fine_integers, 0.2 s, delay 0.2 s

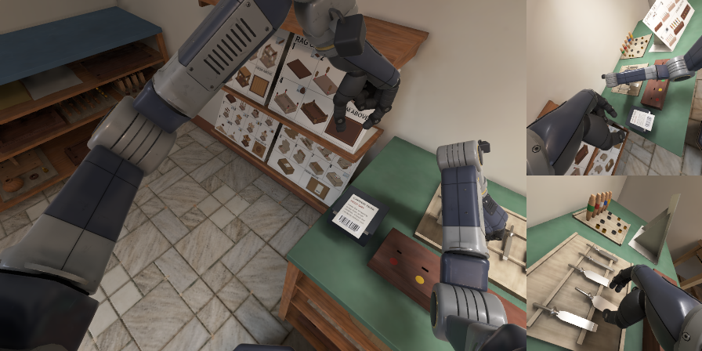R 457 -513 71, 11 -13 -99, -66 -75 2, 41, tips 15 19 125, 24 75 125, 6 75 125, -10 40 66, -21 39 60. L 451 -135 390, 0 0 -100, -17 99 0, 17, tips 15 -24 125, 15 -68 125, 6 -44 75, -10 -40 66, -21 -39 60. Base. Camera 112 1 649, 65 3 -76, 4 -100 0
45662,-51286,7091,28542,-10815,2270,4115,1479,1863,12451,2382,7459,12517,649,7498,12504,-960,4003,6580,-2099,3896,5983,45064,-13518,38977,2638,-31281,-12,1658,1508,-2442,12476,1495,-6849,12550,629,-4352,7463,-992,-4011,6617,-2144,-3928,5986,0,0,0

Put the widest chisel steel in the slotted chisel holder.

45636,-51333,6749,28471,-10784,2233,4099,1489,1872,12469,2390,7388,12540,646,7486,12539,-967,4013,6569,-2074,3900,5987,45053,-13493,38987,2635,-31280,-12,1676,1522,-2428,12481,1469,-6859,12545,623,-4351,7471,-994,-4014,6621,-2117,-3927,6015,-11,-18,-1
